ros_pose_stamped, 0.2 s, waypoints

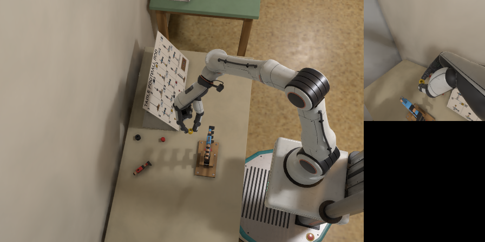R 547 -30 371, -24 59 -77, 92 39 2, 4, tips 21 49 176, 22 85 178, 9 63 90, -15 60 80, -31 59 73. Base. Camera 404 454 1759, 12 -34 -93, -97 -25 -4
pose: {position: {x: 0.5468, y: -0.0300, z: 0.3712}, orientation: {x: -0.518, y: -0.785, z: -0.195, w: 0.278}}
gripper: {position: 0.0035}
thumb: {thumb_x: 0.0208, thumb_y: 0.0492, thumb_z: 0.1765}
index: {index_x: 0.0222, index_y: 0.0846, index_z: 0.1777}
middle: {middle_x: 0.0095, middle_y: 0.0635, middle_z: 0.0898}
ring: {ring_x: -0.0146, ring_y: 0.0601, ring_z: 0.0800}
little: {little_x: -0.0310, little_y: 0.0592, little_z: 0.0727}
base: {forward: 0.0000, left: 0.0000, turn_left: 0.000}

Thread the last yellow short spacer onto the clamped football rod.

pose: {position: {x: 0.5202, y: -0.0471, z: 0.4012}, orientation: {x: -0.599, y: -0.724, z: -0.223, w: 0.259}}
gripper: {position: 0.0000}
thumb: {thumb_x: 0.0224, thumb_y: 0.0659, thumb_z: 0.1708}
index: {index_x: 0.0246, index_y: 0.0689, index_z: 0.1722}
middle: {middle_x: 0.0094, middle_y: 0.0629, middle_z: 0.0903}
ring: {ring_x: -0.0149, ring_y: 0.0606, ring_z: 0.0796}
little: {little_x: -0.0302, little_y: 0.0589, little_z: 0.0731}
base: {forward: 0.0001, left: 0.0002, turn_left: 0.000}
